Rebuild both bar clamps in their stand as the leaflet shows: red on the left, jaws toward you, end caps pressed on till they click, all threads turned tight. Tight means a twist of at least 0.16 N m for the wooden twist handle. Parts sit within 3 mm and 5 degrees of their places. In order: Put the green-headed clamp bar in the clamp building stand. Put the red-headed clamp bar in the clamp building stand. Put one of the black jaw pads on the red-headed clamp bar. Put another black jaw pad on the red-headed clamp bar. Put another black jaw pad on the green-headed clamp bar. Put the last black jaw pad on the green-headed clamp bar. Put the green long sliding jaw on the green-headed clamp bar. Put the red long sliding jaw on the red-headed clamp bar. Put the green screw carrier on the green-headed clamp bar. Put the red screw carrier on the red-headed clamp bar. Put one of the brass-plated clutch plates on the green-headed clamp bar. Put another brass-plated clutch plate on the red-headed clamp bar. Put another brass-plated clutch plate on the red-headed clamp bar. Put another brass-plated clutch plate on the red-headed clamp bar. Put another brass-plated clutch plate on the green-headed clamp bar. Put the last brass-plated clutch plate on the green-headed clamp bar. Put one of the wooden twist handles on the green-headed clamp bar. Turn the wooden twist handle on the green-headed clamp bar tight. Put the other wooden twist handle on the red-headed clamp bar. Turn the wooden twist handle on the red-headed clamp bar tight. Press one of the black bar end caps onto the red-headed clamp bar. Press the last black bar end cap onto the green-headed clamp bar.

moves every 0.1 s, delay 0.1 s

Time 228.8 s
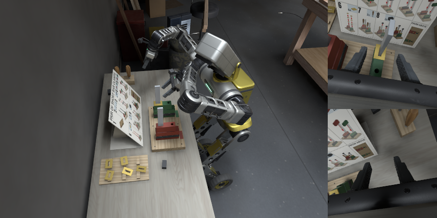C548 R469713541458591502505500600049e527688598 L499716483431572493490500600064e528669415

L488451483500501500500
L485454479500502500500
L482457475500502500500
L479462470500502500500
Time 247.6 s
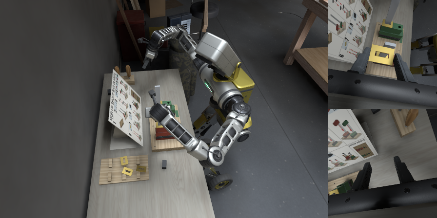C548 R469713541458591502505500600049e527687598 L492702432493572569599500510051e549703367

L508500521500500501500
L507503517
L505505511
L502505505
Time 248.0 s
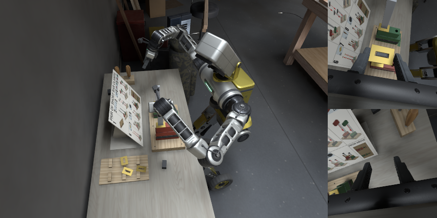C548 R469713541458591502505500600049e527687598 L495703439493572569599501510051e548704368

L500505501
L500504500
L500504500
L500503500
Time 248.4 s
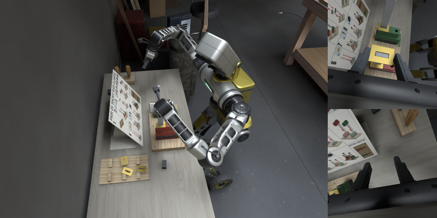C548 R469713541458591502505500600049e527687598 L495705440493572569599500510051e548705368

L500503500
hold
hold
hold
L500508500
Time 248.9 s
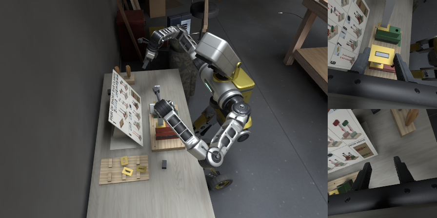C548 R469713541458591502505500600049e527687598 L495706440493572569599500510051e549706368

L500518500
L500531500
L500540500
L500547500
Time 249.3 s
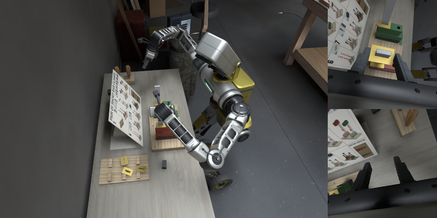C548 R469713541458591502505500600049e527687598 L495713440493572569599501510051e550710367

L501547500
L501540500500500499500
L500531500
L500521500
